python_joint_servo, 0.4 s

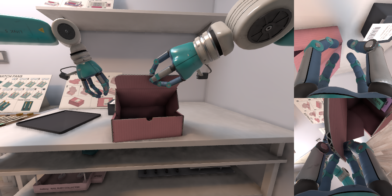R joints 81 48 -64 121 -131 40 119, 466 38 1001, 44 79 -42, -89 36 -27, 3, tips 0 -8 123, 7 0 122, 0 8 123, -8 0 122. L joints 75 70 -56 103 -92 74 115, 543 262 946, 35 -25 -90, 44 89 -7, 25, tips 0 19 123, 19 0 123, 0 -19 123, -19 0 123. Torso joints 345. Base. Head 9 10. Camera 170 14 993, 97 15 -17, 15 -99 0
right.servo_j([1.406, 0.834, -1.119, 2.106, -2.287, 0.699, 2.076])
right.gripper.move(0.003)
right.move_thumb(0.000, -0.008, 0.123)
right.move_index(0.007, 0.000, 0.122)
right.move_middle(0.000, 0.008, 0.123)
right.move_ring(-0.008, 0.000, 0.122)
left.servo_j([1.315, 1.225, -0.973, 1.803, -1.599, 1.283, 2.007])
left.gripper.move(0.025)
left.move_thumb(0.000, 0.019, 0.123)
left.move_index(0.019, 0.000, 0.123)
left.move_middle(0.000, -0.019, 0.123)
left.move_ring(-0.019, 0.000, 0.123)
torso.move(0.345)
base.move(0.000, 0.000, 0.000)
head.move(0.154, 0.167)

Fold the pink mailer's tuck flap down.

right.servo_j([1.403, 0.834, -1.116, 2.108, -2.291, 0.700, 2.081])
right.gripper.move(0.000)
right.move_thumb(0.000, 0.004, 0.116)
right.move_index(-0.006, -0.001, 0.114)
right.move_middle(0.000, -0.010, 0.113)
right.move_ring(0.005, -0.001, 0.115)
left.servo_j([1.357, 1.046, -0.970, 1.397, -1.487, 1.317, 1.745])
left.gripper.move(0.024)
